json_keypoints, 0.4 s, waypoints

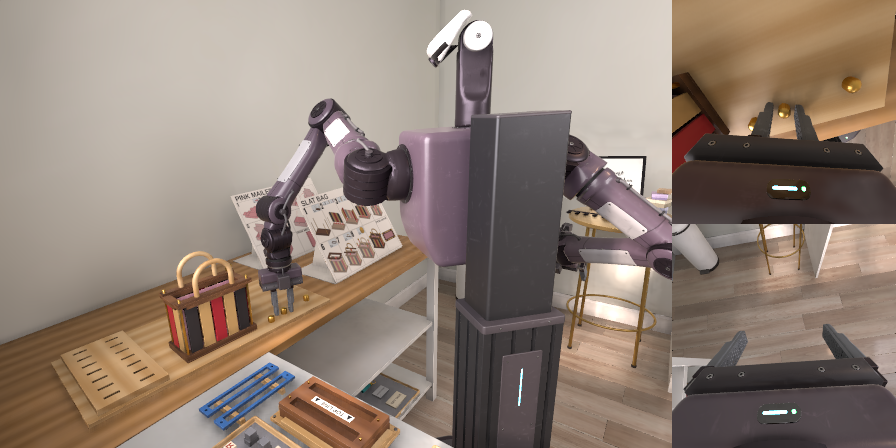R 322 -478 -6, 40 -55 -73, -81 -59 0, 110. L 263 430 23, 0 0 -100, 23 -97 0, 30. Base. Camera -743 419 542, 95 -14 -27, -16 -98 -6
{"right": {"points": [274.0, -411.7, 81.7, 374.9, -439.8, -5.8, 269.8, -516.3, -5.8]}, "left": {"points": [263.1, 429.6, 142.7, 268.5, 405.7, 22.6, 257.2, 454.4, 22.8]}, "base": [0.0, 0.0, 0.000]}

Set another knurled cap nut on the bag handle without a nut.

{"right": {"points": [274.2, -411.6, 81.7, 375.1, -439.7, -5.8, 270.0, -516.2, -5.8]}, "left": {"points": [264.0, 429.6, 143.2, 266.0, 420.3, 23.1, 261.5, 439.8, 23.2]}}
